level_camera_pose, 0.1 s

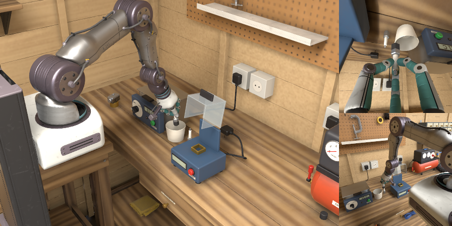R 15 749 1274, 33 86 39, -40 -25 88, 6, tips 0 -10 122, 9 5 122, -7 4 122. Camera 899, 0 51 86, 100 1 0
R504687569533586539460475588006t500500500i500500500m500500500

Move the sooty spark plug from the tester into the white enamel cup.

R505691579528588538457476587000t500512493i486489490m512493492
